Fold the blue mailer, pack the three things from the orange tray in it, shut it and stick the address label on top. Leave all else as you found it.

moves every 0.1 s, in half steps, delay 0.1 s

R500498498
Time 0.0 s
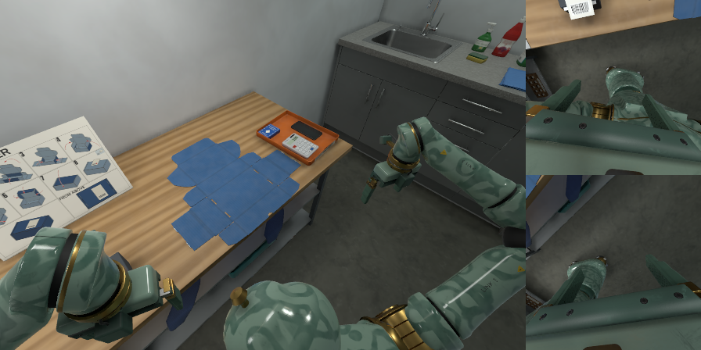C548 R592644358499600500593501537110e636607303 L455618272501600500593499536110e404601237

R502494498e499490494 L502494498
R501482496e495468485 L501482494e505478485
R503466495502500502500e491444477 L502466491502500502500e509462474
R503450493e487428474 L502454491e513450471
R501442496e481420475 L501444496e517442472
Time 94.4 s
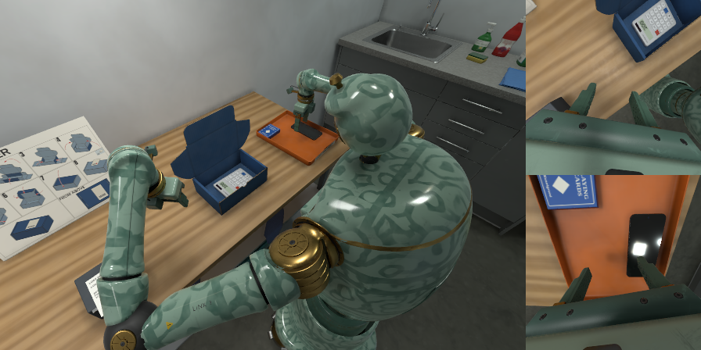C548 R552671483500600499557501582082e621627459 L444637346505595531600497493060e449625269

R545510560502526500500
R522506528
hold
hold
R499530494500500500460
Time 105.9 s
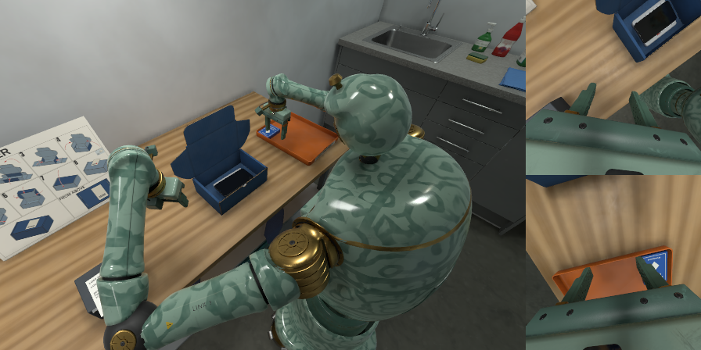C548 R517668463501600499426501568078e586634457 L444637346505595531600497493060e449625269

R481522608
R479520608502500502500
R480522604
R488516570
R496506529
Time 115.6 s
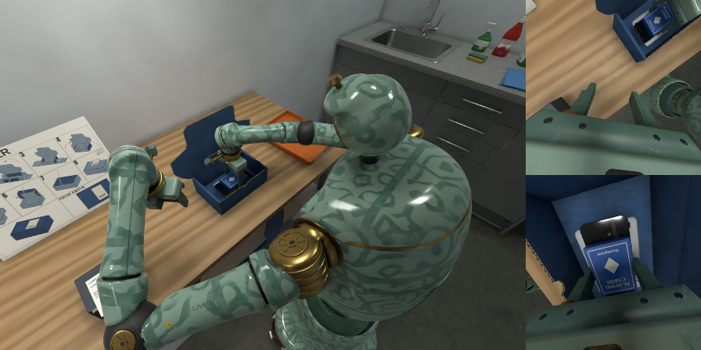C548 R477681403500600500428500569065e545639426 L444637346505595531600497493060e449625269

hold
R500498500500500500500
hold
hold
hold
R502498500500500500513
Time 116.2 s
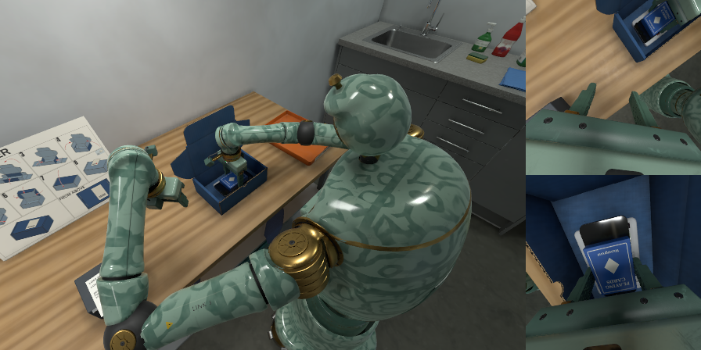C548 R477681403500600500428500569065e545639426 L444637346505595531600497493060e449625269

hold
hold
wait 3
L502496500
R502490500502502500500e503472504 L502484498e505468487
R504472499e504442501 L504468497e510438480
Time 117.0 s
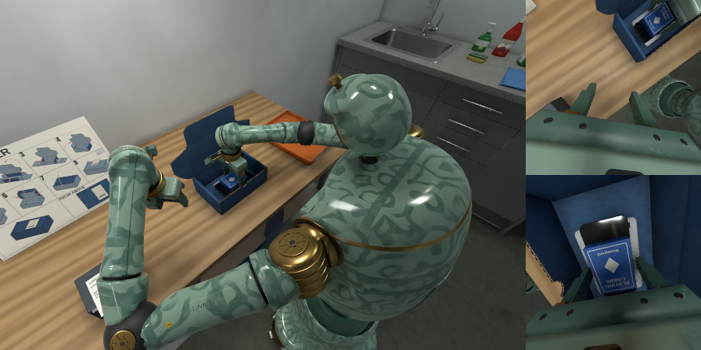C548 R477681403500600500428500570078e545637427 L444637346505595531600497493060e450623268

R504450499e507422496 L503450495502500502500e513426481
R504442497e507422493 L504442497e512430487
R500446500e506430491 L502446500e509436494
R498454500e506442489 L500454500e507444496
R500460500e505452487 L500462500e507452496
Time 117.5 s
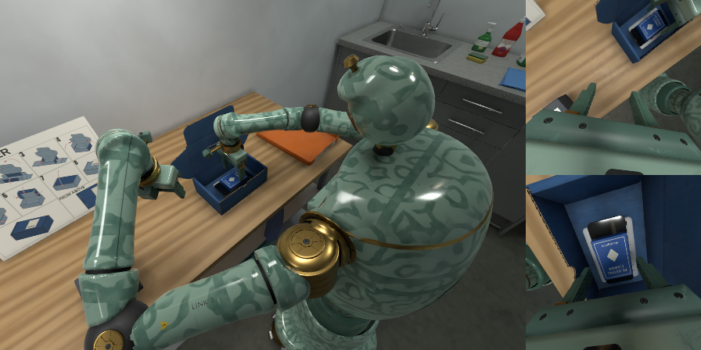C548 R478669403500600501429500570078e547619425 L444624345505595532600498493060e452605265

R502462500e505456485 L500462500e508452498
R502470500e507460482 L500468500500500500500e508454498
R500484500e505472485 L498484500498500500500e505466497
L498498500
hold
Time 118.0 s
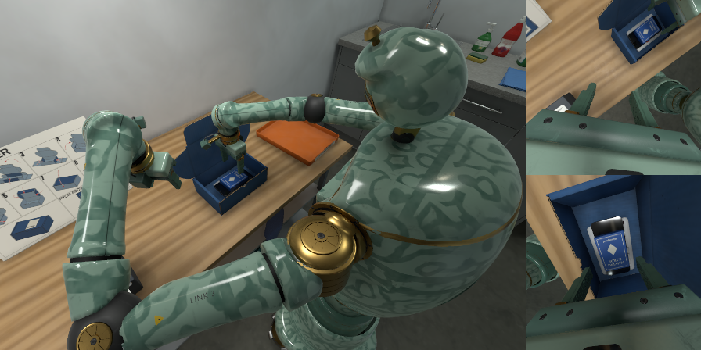C548 R478662403500600500429500570078e548610421 L444617346505595531600498493060e454596265

hold
hold
R538480517496500503482 L496508519505510497500
R572464534493500506500 L490522541511522496500
R589458547491500506500 L486528554513528495500
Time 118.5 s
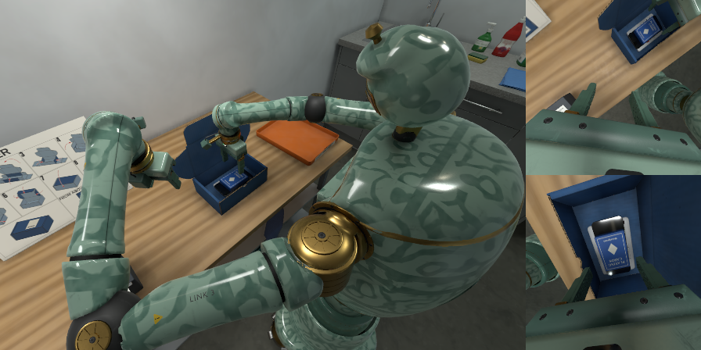C548 R482660405499600499429500570064e555610430 L443619348508594533599496488060e453598267

R589456545491500506500 L486528552513526495500
R580450545491500506500 L485528548513526495500
R570446551491498504500 L485528548513526495500
R545436562491498504500 L486528550513526495500
R521428571493500506500 L486526550513526495500
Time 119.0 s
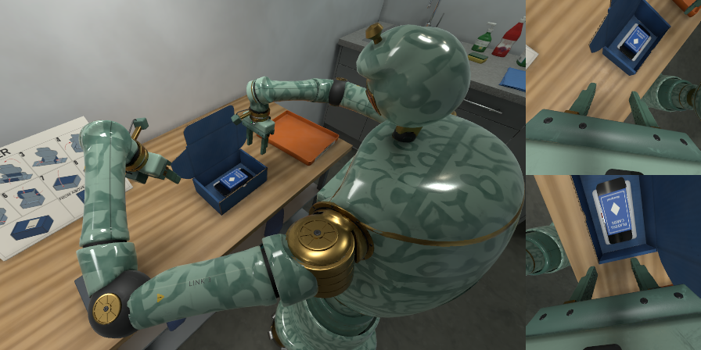C548 R502647418492599492428500570060e575605447 L438627361521589540593495464060e451606279

R507422574493500506500 L482522551513528495500
R503424575491500506500 L477518549513528495500
R491432577491500506500 L473514550513526495500
R475446577491500508500 L471508549513526495500
R446472568493500507500 L467506549513526495500
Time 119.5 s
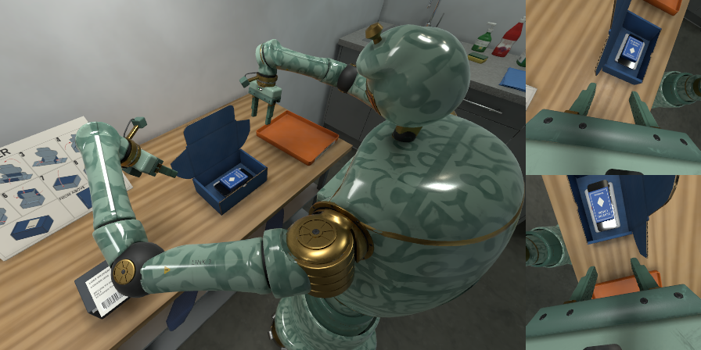C548 R501629438487598484428502569060e577596449 L433632375536583543581496441060e451609296

R430496559495500507500 L468504545512524498500
R448508535497500505500 L481502528508514498500
hold
L502496500500500502500
L502496500
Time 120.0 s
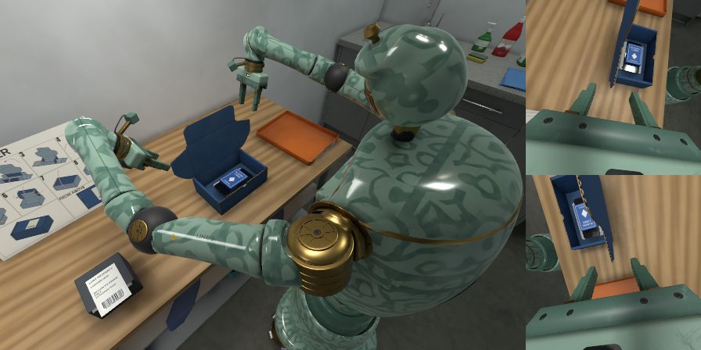C548 R491628448484596479428503569060e568595443 L427633382544578544572498430060e452607308

hold
hold
R496530493502500500485 L515522513502500502485
R495560487502500502500 L530548527
R493578483 L538564535
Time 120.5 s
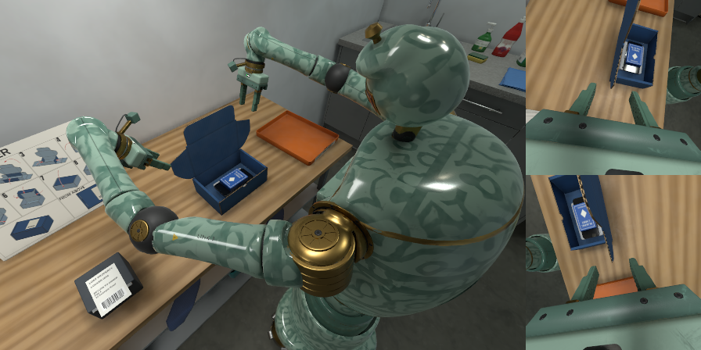C548 R490632447483597481428501569045e568599443 L429636384543579544572499430045e453611308

R491570487 L533558534502500502500
R496542489500500502500 L522534520
R499514494
L502498498
R502500500500500500460 L502500498500500500460
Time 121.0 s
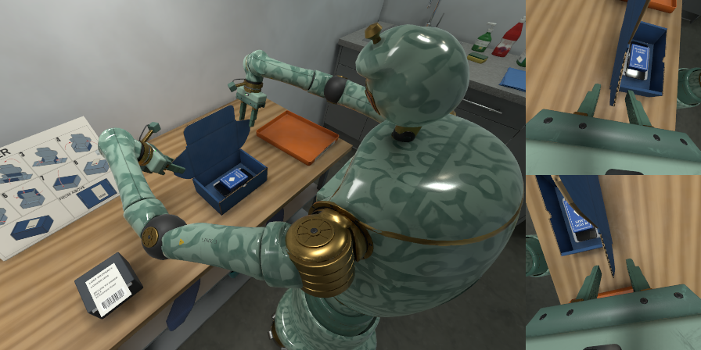C548 R489644445482596481428500569045e569606443 L435646390543579545572501430045e455616309

R502500500500500500460 L500500500500500500460
R502498500500500500472 L500498500500500500466
hold
R500498500500504500500e500506498 L502498498500498500500
R505498495500518500500 L507498494500484500500
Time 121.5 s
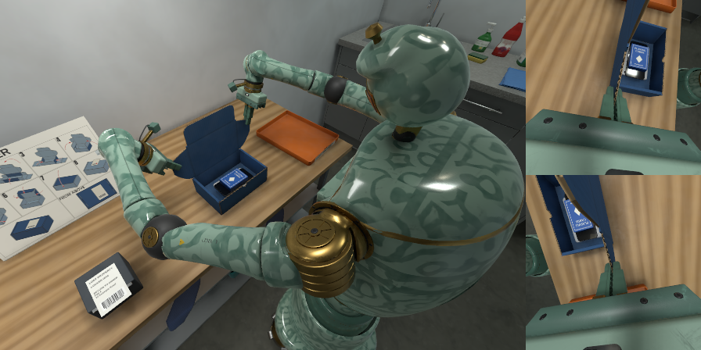C548 R489644445482596481428500569002e569606443 L434646390543579545572500431002e455616309

R510498488500532500500 L513498491500468502500
R511498485500538500500 L518498488502462502500
R509498484500540500500 L518498490502462500500
R509498484500540498500 L519500492500462500500
R507498484498540498500 L519498494500460500500
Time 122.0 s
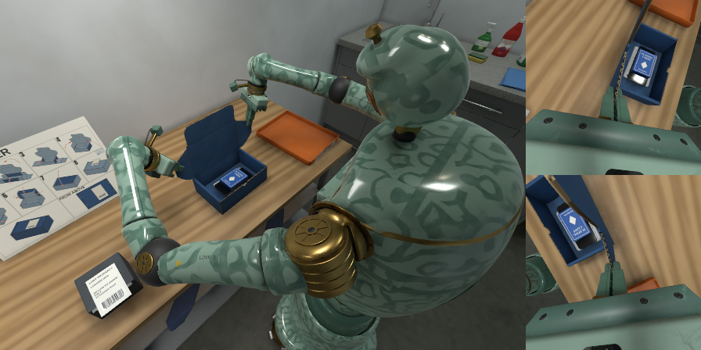C548 R491644442477596488451499587002e575607446 L437646387528579555589500455002e454621294

R507498482498540498500 L519498494500460500500
R505498483500540498500 L520498496500462500500
R505498483500540498500 L520498498500462500500
R503498483498540498500 L520498498500462500500
R502498481498540498500 L520498498500462502500
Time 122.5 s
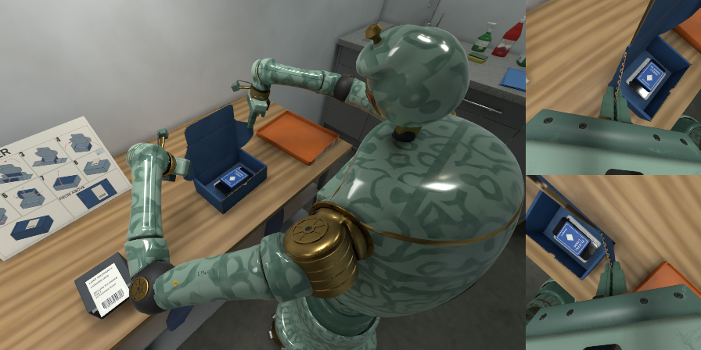C548 R492644438474597497486500599002e577606448 L442646386507579561599500490002e455622284

R500498482500540498500 L518498500500462502500
R501498484500540498500 L519498502502462502500
R499498484498538498500 L519498504500462502500
R499498484498538498500 L517498505500462502500
R496498482498540500500 L516496507500462502500
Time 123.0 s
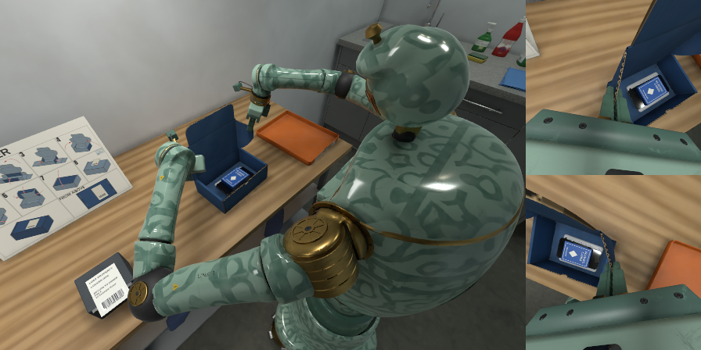C548 R492644434475597506522500598002e576602448 L447646386485579560597499526002e455623285

R494498483498540500500 L516496507500462502500
R493498485498540498500 L516496509500460502500
R493498485498538498500 L516498509500460502500
R493498485498538500500 L515496511501462504500
R491498487500540500500 L513496512501462504500
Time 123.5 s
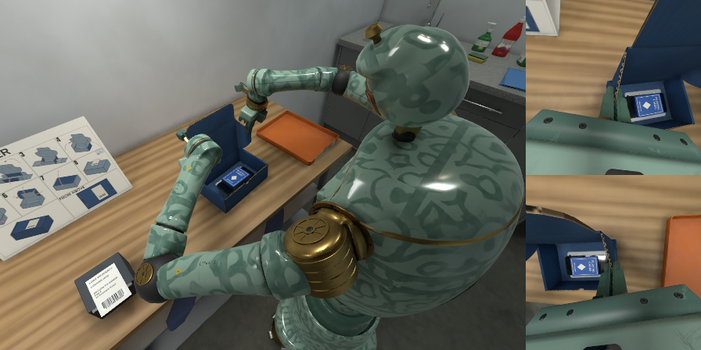C548 R490644430478597514555500583002e571597445 L451646388465579550581499559002e455624295

R493500487500538502500 L513496512503464505500
R503506483508522511500 L513504502511478512500
R516512480518508519500e518514511 L516510489521492522500
R522516477523500522500 L519516482524500526500
R522518477523500524500 L519516482524500526500
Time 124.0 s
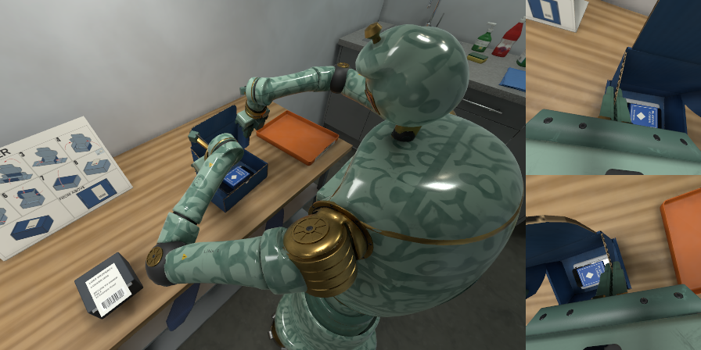C548 R491646426473592528572500569002e571598445 L455648388448570549567499574002e457629296

R520522480523500524500 L517520484524500526500
R521524482523500522500 L517522484526500525500
R519524482525500522500 L515524485526500525500
R519524482525500522500 L516524487526500525500
R518526486527496521500 L513526485524504526500
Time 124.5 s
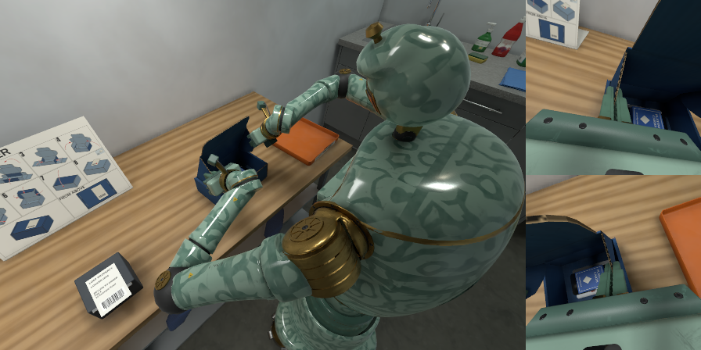C548 R496652421453575546572502570002e574604446 L458653385434543561567498574002e462638286

R516528489526494519500 L511528485522506526500
R514528489527496521500 L510530488522506526500e510514478
R512528489524500520500 L510530490521504524500
R505518495515500513500 L509522494513504516500
hold
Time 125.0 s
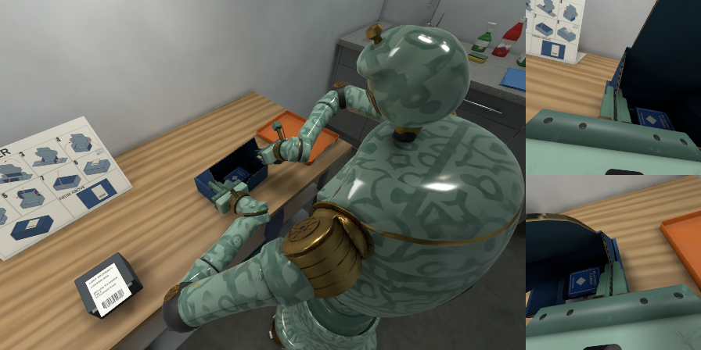C548 R500659418438553559569501572002e574615444 L460660382428515568569499573002e466642282

hold
hold
R498498500502502500523 L502504498496506503500
R504494499502502498528 L501504496495508503500
R525476485502498491500e501488504
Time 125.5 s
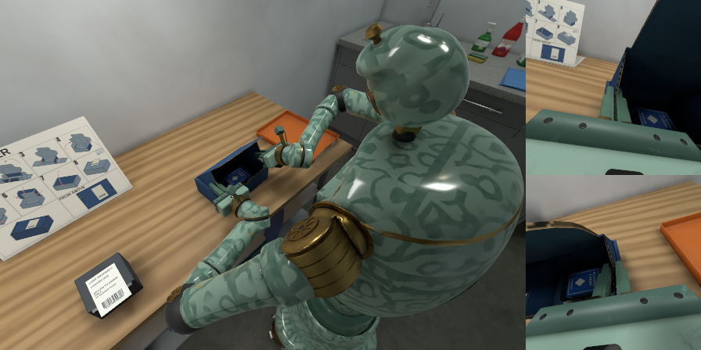C548 R500659418438552559569500572030e574615444 L461660382430513570571501571002e465641281

R546458474503494485500e506480507
R549458488505492476500e509468513
R538468509506490468500e516460519
R527476523505488464500e520452520
R522476526505486462505
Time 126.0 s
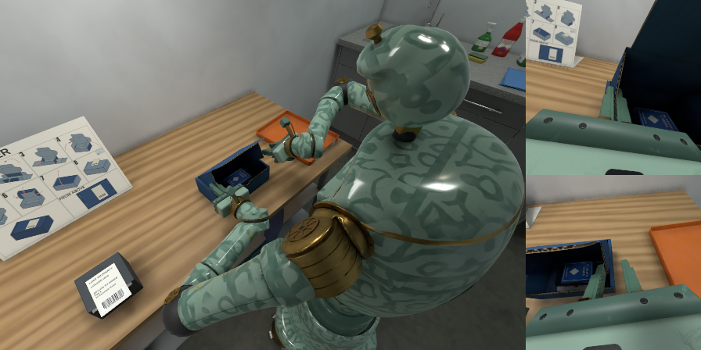C548 R510650417445562557561483577030e578606448 L461660381430513570571501571002e465641280

R515472525503484465500
R509470525502482467500
R501468526500478467500
R493464524496476470500
R484460524494476473500
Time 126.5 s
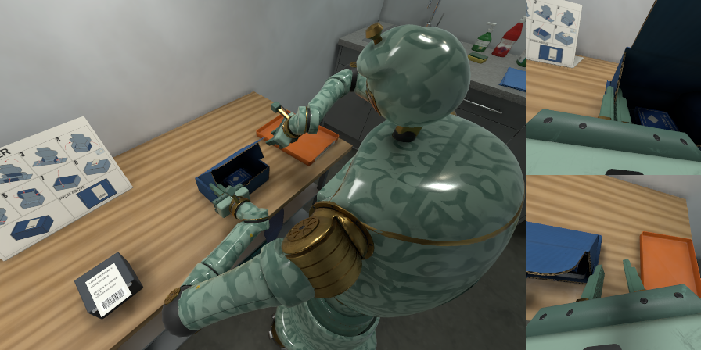C548 R511642424457576548538467586035e584596451 L461660381430513570571501571002e465641280

R480460520493474473500
R477458519491474475500
R475458519491472475500
R473460516493472475500
R471464508493472477535
